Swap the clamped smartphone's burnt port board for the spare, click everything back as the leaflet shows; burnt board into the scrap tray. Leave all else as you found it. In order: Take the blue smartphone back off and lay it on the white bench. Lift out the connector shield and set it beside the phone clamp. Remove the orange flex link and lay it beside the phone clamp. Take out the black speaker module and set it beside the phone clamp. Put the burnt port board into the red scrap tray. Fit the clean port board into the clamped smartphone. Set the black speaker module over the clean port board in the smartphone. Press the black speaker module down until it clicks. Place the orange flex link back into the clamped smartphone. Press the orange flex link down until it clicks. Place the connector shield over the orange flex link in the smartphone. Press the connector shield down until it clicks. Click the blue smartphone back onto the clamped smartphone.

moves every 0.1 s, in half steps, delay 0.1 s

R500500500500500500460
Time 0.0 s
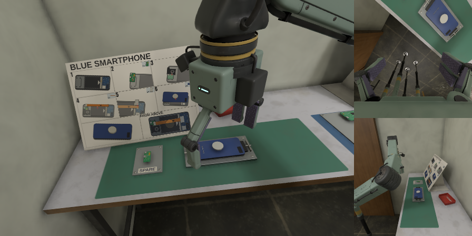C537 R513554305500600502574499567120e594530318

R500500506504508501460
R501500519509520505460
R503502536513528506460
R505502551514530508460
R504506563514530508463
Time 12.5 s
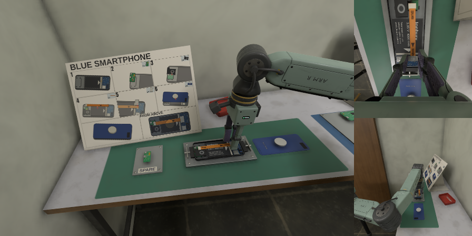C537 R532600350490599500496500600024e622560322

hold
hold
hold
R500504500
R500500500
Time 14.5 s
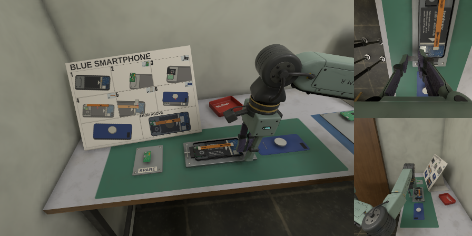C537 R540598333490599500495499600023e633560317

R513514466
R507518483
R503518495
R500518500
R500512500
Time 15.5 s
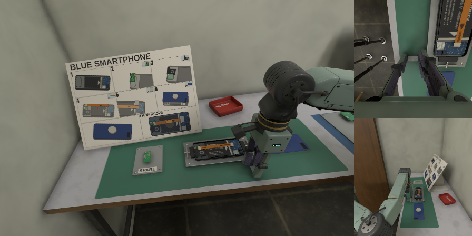C537 R542603328490600499495500600030e635563316

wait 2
R500492500
R499482502
R492470514
R483466533500498500500
R472472557
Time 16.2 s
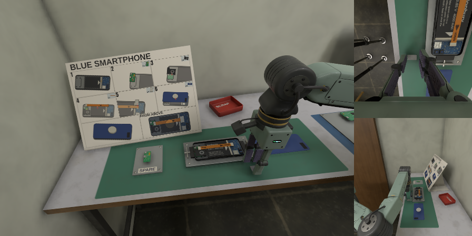C537 R541599330490599499495500600030e633560317

R466482574502500501489
R465494578502500501500
R467502570
R475506553
R483506533501500502500
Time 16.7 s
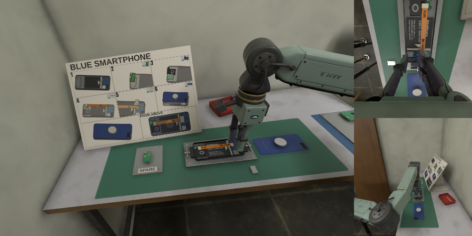C537 R533596348490599499494500600019e621558322

R492504514
hold
hold
hold
R502508501
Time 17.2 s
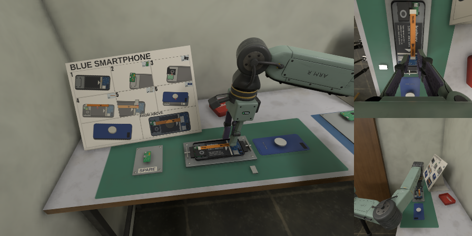C537 R531597351489599500494500600019e621559322

R502518501
R500520500
R500514500
R500508500
R500506500
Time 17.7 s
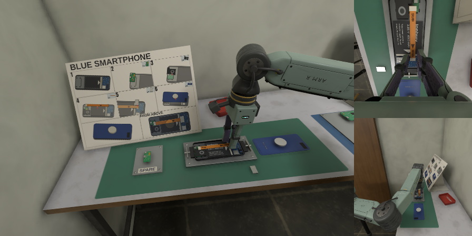C537 R531600351489599500494500600019e621561322

R500504500
R500504500500500500490
hold
hold
hold
hold
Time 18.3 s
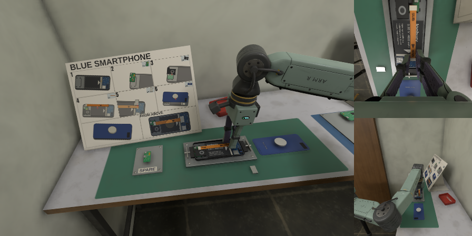C537 R531600350489599500494500600013e621561322

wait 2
R500500500
R500496500
R500492500
R500488500
R500484500
R500482500
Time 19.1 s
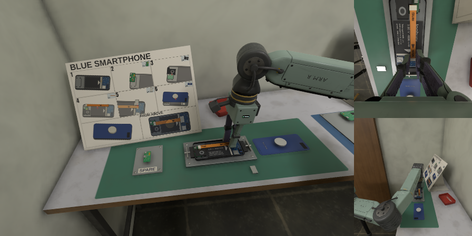C537 R531599350489599500494500600013e621560322

R500488500
R500496500
hold
hold
R499498473
R499498442
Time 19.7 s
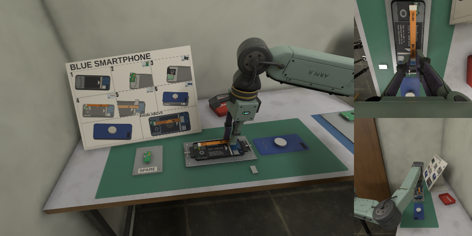C537 R531597350489599500494500600012e621559322

R500504415
R500512405498500499500e516506494
R499518417
R498520444
R499520471
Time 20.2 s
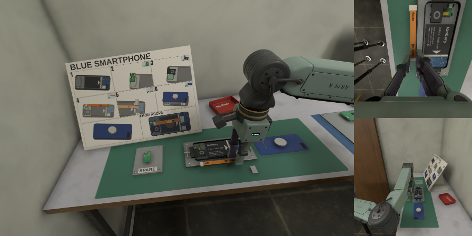C537 R531599330489599500494499600013e626559320

R500520492
R500516500
R500512500
R500506500
R500504500500500500510
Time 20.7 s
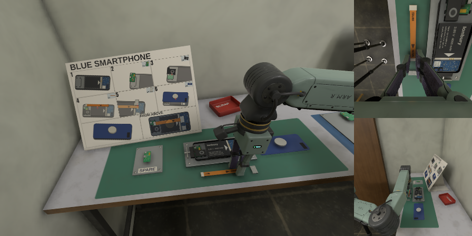C537 R531603327489599499494500600012e626561320

R500502500500500500507
hold
hold
hold
hold
R500492500
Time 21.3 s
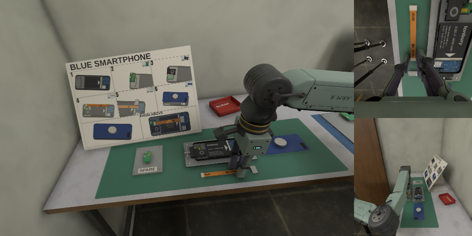C537 R531603327489599500494500600020e626561320

R498482501501500498506
R484470512500500492500
R466464526500500484500
R444470541501498480500
R430480552501498480500
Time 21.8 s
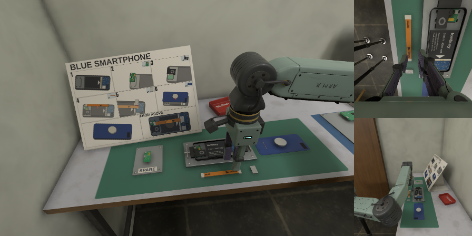C537 R525596332499600500494500600026e614553323

R429494558503500482500
R434502553502500484500
R453508537503500490500
R469506525502500494500
R486504513
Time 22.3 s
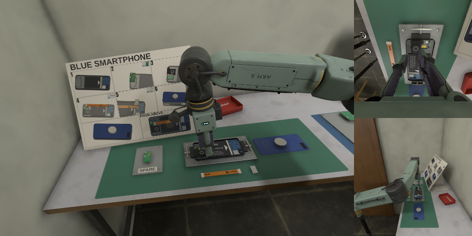C537 R510596344511599500494501600026e591550326

hold
R500502500502500501500
hold
hold
R501508502
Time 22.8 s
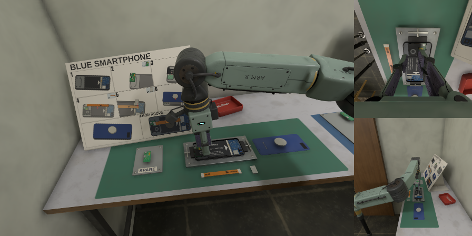C537 R510597344511599501493500600026e590550326

R501516502e504498499
R499518502e503490497
R500512500e505486495
R500508500e503492497
R500508500
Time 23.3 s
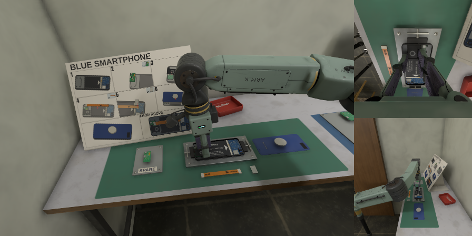C537 R510600344511599501494500600026e591548326

R500506500
hold
R500504500500500500493
hold
hold
R499504502
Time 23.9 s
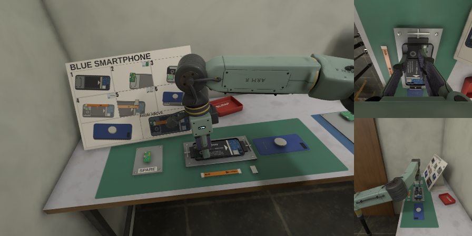C537 R510600344511599500494500600023e591548326

hold
R499504502502500501494
R499502502
R499498502
R500494500
R500490500
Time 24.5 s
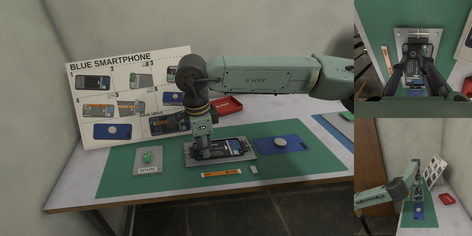C537 R510600344511599500494500600023e591548326

R500484500
R500484500
R500484500
hold
hold
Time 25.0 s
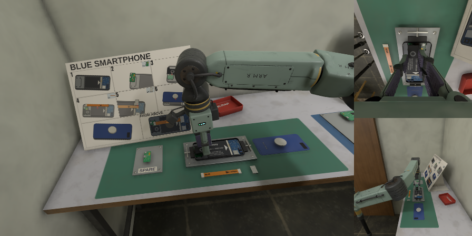C537 R510596344511599501494500600023e591546325

hold
R485500477
R472500451
R459504429
R455510422
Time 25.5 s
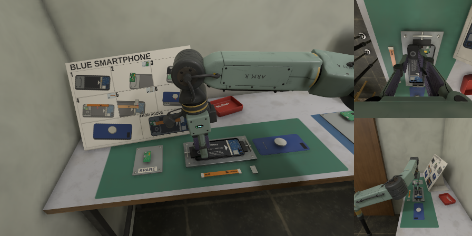C537 R506596338511599501494499600023e588545325

R460514433498500499500
R473518454
R487520478
R496520493
R500516500
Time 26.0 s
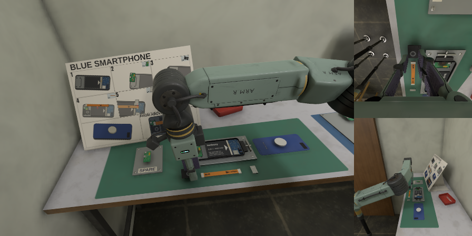C537 R499601325511599501494500600023e582546325

R500512500
R499506502
R500504500500500500510
R500502500500500500507
hold
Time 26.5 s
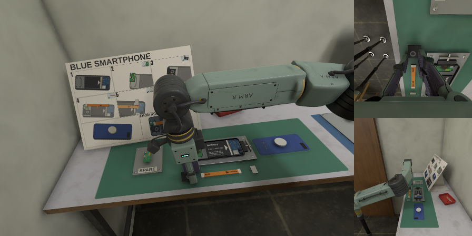C537 R499603325511599501494500600027e582547325

hold
hold
hold
R500492500
R501482502500500500504
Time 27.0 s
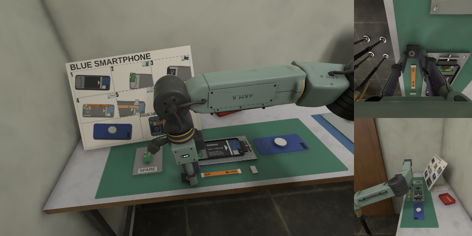C537 R499603325511599501494500600030e582547325

R505468520499500502500
R510464540499500504500
R519470569501500504500
R522482587501500504500
R525494594
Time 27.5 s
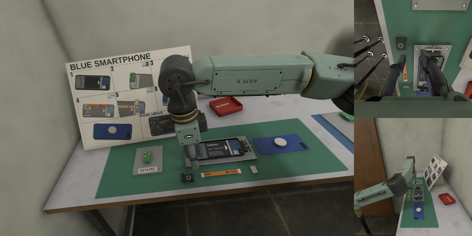C537 R502595338508600501494500600034e586546325

R522504580499500502500
R517508562501500502500
R510506540501500502500
R506502518
hold
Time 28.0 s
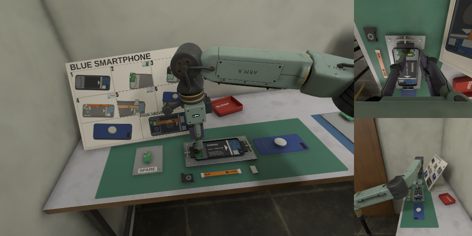C537 R506596352506600500494500600034e587548326

hold
hold
R498510499
R498520499
R498522499
R498518499
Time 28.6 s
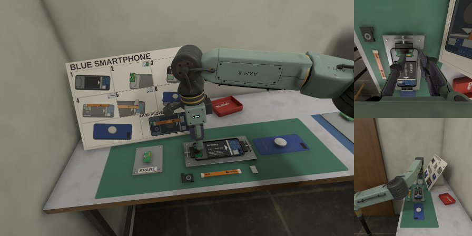C537 R506599352506600501494500600034e588549326

R498512499
R498508499
R498504499
R496504499
R494504500
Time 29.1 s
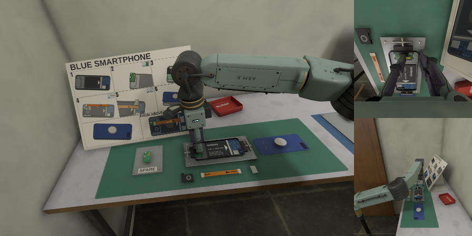C537 R505601352506600501494500600034e587550326

R492504500
hold
hold
R494500498
R494498498
R494496498
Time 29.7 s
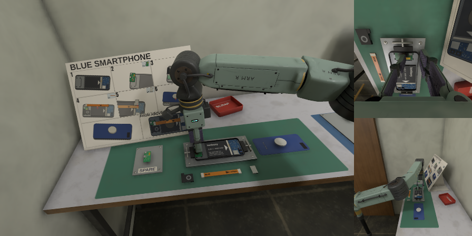C537 R505601352507600500493500600034e587550326

R494494498
R494492498
R494492498499502504500
R496496499499502512500
R498500499499500520500
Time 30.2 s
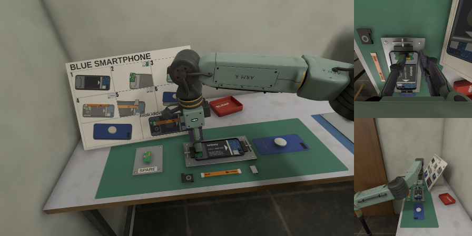C537 R505600352506600500494500600034e588550326

R498502499499500527500
R498502499499500527500
R498502499497500526500
R498502499498500524500
R498502499498502522500
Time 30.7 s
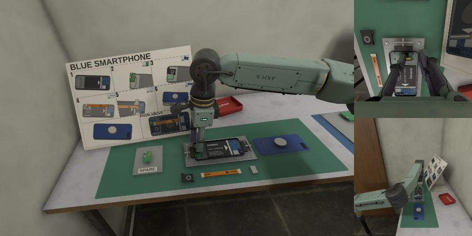C537 R506600352486599499493500600034e601555327

R498502499499502520500
R498504499499500518500
R500502500500500515500
R500500500499500510500
hold
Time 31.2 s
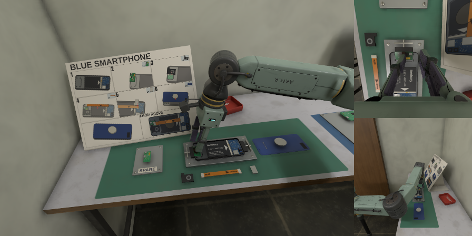C537 R506600352471596499494499600034e609560326

R496500499
R494500498
R494500500
R496500501
hold
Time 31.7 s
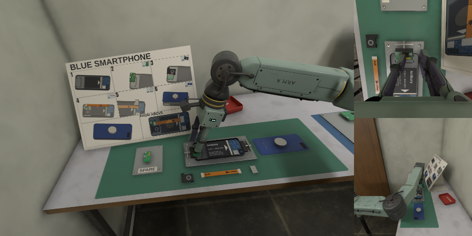C537 R505600352470595498494500600034e608560326

R500498500
hold
R502498501
R504500501
R504498501501500496500
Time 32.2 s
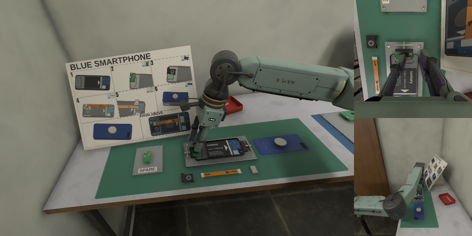C537 R505600352470595498494500600034e608560326

R502494501500500485500
R499488498500500475500
R495486497502500469500
R493490494502500468518
R492492490502500468500
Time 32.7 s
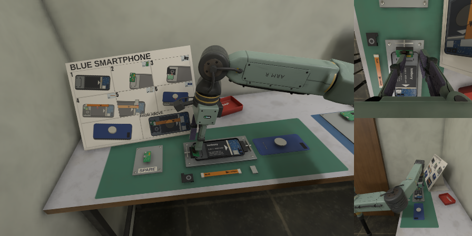C537 R505598352487599499494500600034e597552326

R491492487502500468500
R490494485502500468500
R488496482502500468500
R490498483503500472500
R491500485502500476500
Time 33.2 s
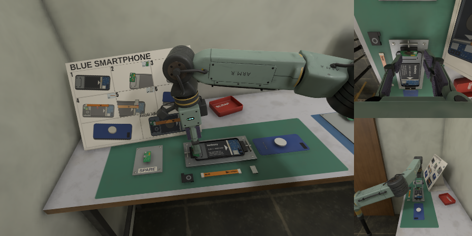C537 R502596348515599501494500600052e579546324

R496500493502500484500
R495500495501500490500
hold
hold
hold
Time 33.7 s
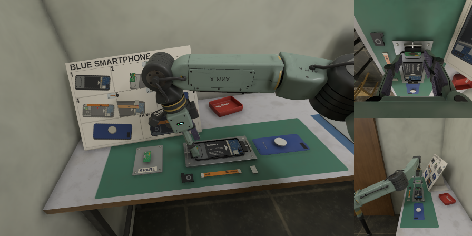C537 R501596346526597502494500600052e573545323

R500508500501500498495
R502516501
R502518501
R502512501
R500508500
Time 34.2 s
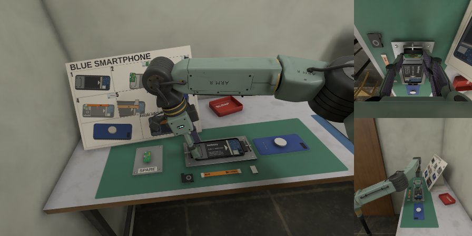C537 R502599346526596502494500600047e573546324

R500506500
hold
R500504500500500500490
R500504500500500500490
R500504500500500500490
hold
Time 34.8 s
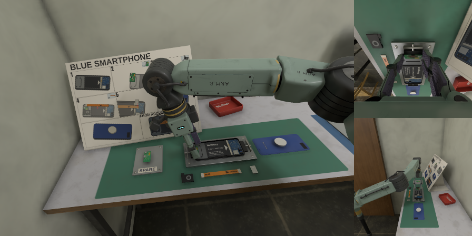C537 R502599346526596502494500600042e573546324

R500504500500500500497
R500500500
R500496500
R500490500
R500484500
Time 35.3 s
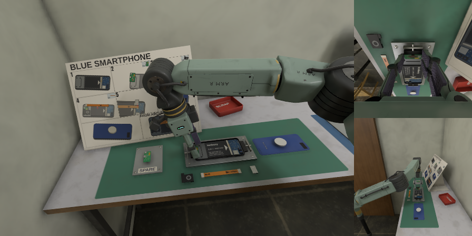C537 R502599346526596502494500600042e573546324

R500474500
R500470500
R500478500
hold
R500498500
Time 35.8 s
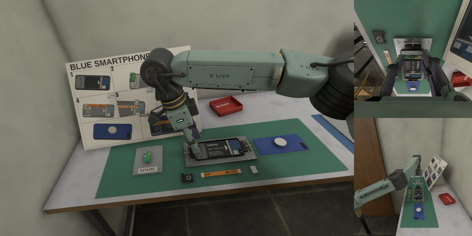C537 R502593346526596502494500600042e573544323

hold
hold
hold
R509494505505514503500
R520488510508530508500
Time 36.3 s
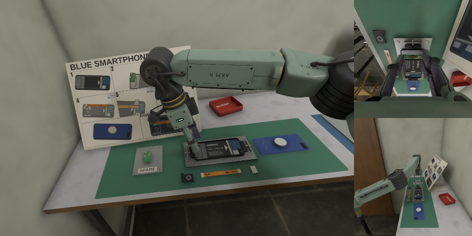C537 R502593346526596502495500600042e574543323

R535484516511538511500
R544484520512536509500
R552486524512536509500
R555484527512536509500
R556486529510536509500
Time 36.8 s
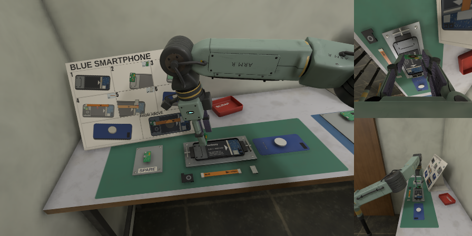C537 R512589351519598505527490596042e589539322

R554488529510536509500
R553490533512536509500
R551490534512534509500
R550490536512536509500
R548492538512536509500
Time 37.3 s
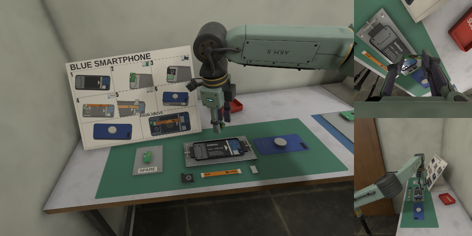C537 R526586359512599510557485581042e603536320

R547494541512536509500
R544496543512536509500e539506494
R542498544512536509500e534524503
R540498546512536509500e530530506
R537500547512534509500
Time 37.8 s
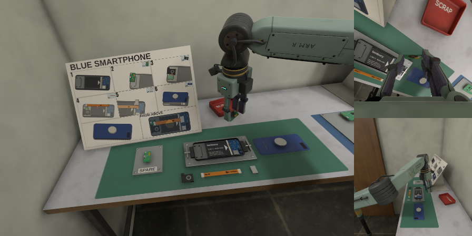C537 R537585370508598517581483556042e613539319

R532502550512534509500
R529504553512536509500
R525504552512536509500
R523504554512536507500
R521506555512536507500
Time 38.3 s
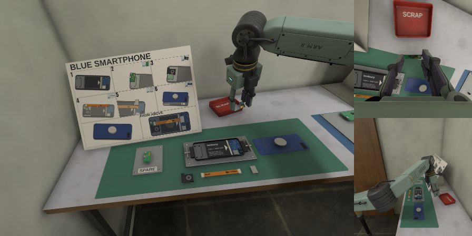C537 R545586384506597525596487526042e615540319

R514508557512536509500
R512510557514536510500
R508510556514536510500
R504510555512534509500
R503510551512532509500
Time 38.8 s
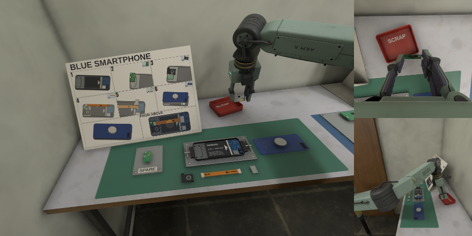C537 R549588398508594533600494493042e611543321

R499508541511526507500
R499504529507518504500
R497504520505512503500
hold
R501500502502502501500
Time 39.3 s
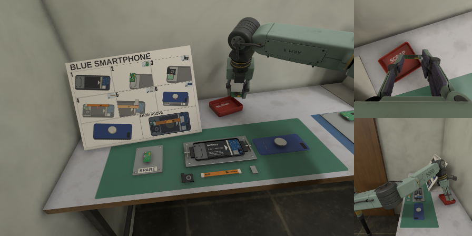C537 R548590407510592537597500475042e608544322

R500498500
R500500500
R498498499500496500500
R495486497500484500500
R491472495500470500500
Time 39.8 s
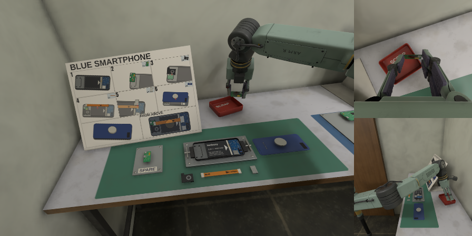C537 R548589407509592537597500477042e608544322

R485472494500462500500
R479480492500460500500
R472496488500458500500
R472510488500460500500
R476522489498464501500
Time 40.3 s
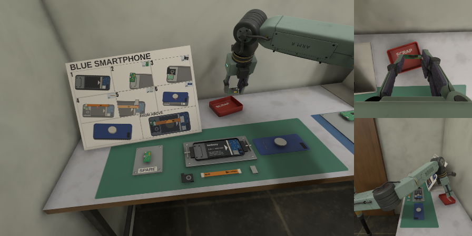C537 R543585404496592538599500511042e612545321

R480524490498470501500
R483520493500478500500
R489514495500486500500
hold
R498502499
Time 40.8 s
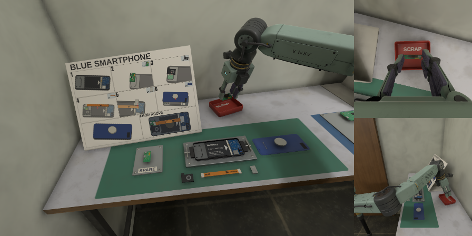C537 R539589403488593536595500531042e613548322

hold
R500500500
hold
R502510501
R502522501502500501500
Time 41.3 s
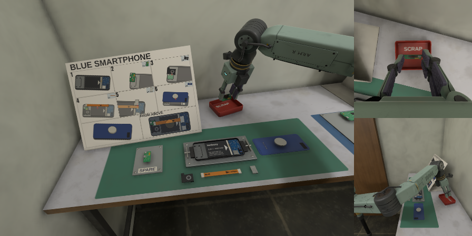C537 R539590403488593536595500531042e613548322

R502536501
R500540500
R500536500
R500528500
R500516500
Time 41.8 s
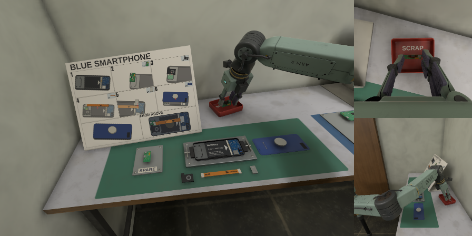C537 R539598403488592537595500531042e615552323

R500510500500500500507
hold
R500502500
hold
hold
